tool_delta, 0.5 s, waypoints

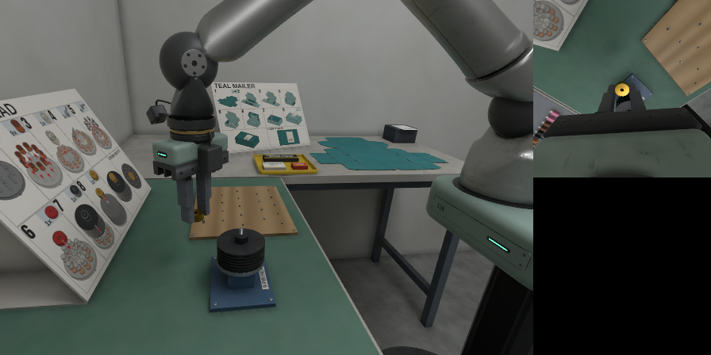R -105 223 429, 0 100 0, 53 0 85, 24. Base. Camera 1133, 1 35 94, 100 -4 0

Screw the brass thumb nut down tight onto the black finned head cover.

R440509484500500458476
